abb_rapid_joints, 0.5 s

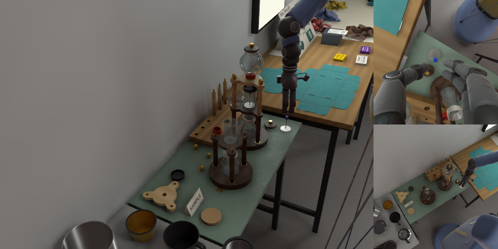R joints 82 63 -123 118 -53 -18 25, 504 -383 79, -3 7 -100, -41 91 7, 32, tips 0 -28 176, 15 26 178, -15 27 178. Torso joints 931. Base. Camera 163 998 946, 44 -70 -56, -87 -50 -7
MoveAbsJ [82.0,62.6,-123.2,118.2,-52.9,-17.7,25.2], vmax, fine, tool0;
g_MoveTo 32.3;
Set_thumb [0.0,-28.2,176.3];
Set_index [15.2,26.4,178.0];
Set_middle [-15.2,26.7,178.3];
Set_torso [930.9];
Set_base [0.0,0.0,0.0];

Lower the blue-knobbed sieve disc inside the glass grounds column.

MoveAbsJ [79.0,61.2,-123.1,115.4,-50.2,-18.4,24.0], vmax, fine, tool0;
g_MoveTo 17.7;
Set_thumb [0.0,-21.4,176.2];
Set_index [15.2,18.1,178.0];
Set_middle [-15.2,16.7,178.4];
